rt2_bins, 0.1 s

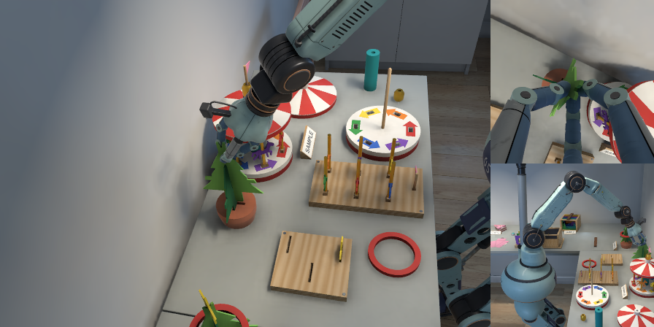R 641 -36 200, 52 -13 -85, -37 -93 -8, 0, tips 0 -10 146, 8 3 145, -5 4 143. Base. Camera 591 633 832, 2 -71 -71, -99 10 -12

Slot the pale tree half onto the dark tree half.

0 128 129 128 128 128 128 255 128 128 128 128 128 128 128 128 128 128 128 128
